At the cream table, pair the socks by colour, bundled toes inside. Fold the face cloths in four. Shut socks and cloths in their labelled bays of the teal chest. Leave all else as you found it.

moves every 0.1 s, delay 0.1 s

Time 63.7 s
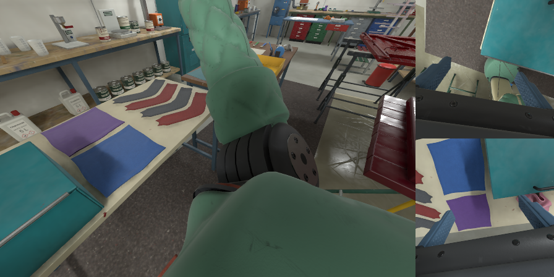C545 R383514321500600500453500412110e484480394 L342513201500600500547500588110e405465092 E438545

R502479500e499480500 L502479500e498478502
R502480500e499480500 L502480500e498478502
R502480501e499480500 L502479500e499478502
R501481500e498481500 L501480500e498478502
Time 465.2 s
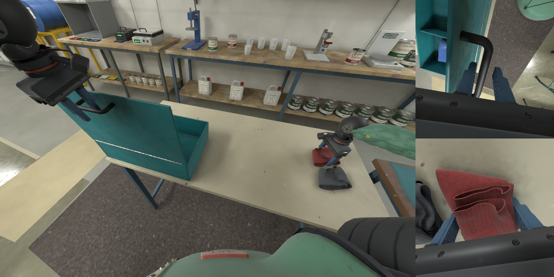C546 R649651363500600500501500600081e691561249 L418559332505599516470516406029e309530260 E488546

R500500499500500500497
hold
R499500499501500500497
hold
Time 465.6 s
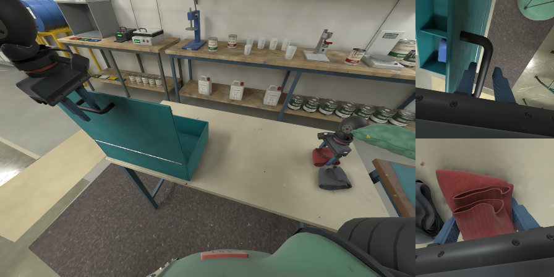C546 R650651363500600500501500600075e691561249 L418559332505599516470516406029e309530260 E488546

hold
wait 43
R500500499500500500497
hold
hold
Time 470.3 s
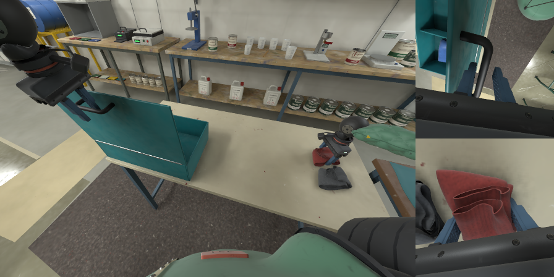C546 R650651363500600501501499600071e691562249 L418559332505599516470516406029e309530260 E488546

R499500499500500499497
hold
R499500499500500500497
hold
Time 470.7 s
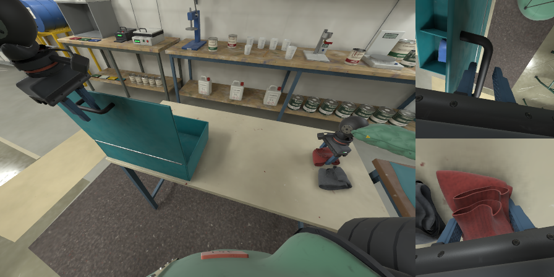C546 R650651363501600500501500600067e691561249 L418559332505599516470516406029e309530260 E488546

R500500499500500500497
hold
hold
R499500499500500500497
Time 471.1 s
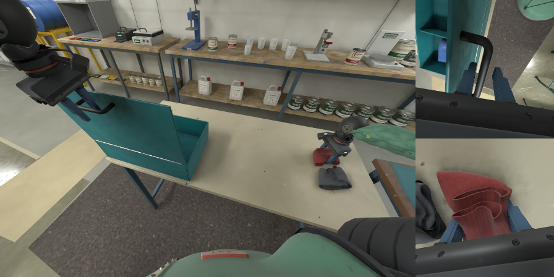C546 R650651363500600500501500600061e691561249 L418559332505599516470516406029e309530260 E488546

hold
R500500499500500500497
hold
R500500499500500500497
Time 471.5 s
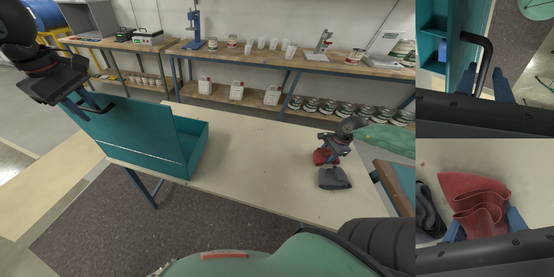C546 R650651363500600500501500600056e691561249 L418559332505599516470516406029e309530260 E488546

hold
R499500499501500500497
hold
R499501499500500500497
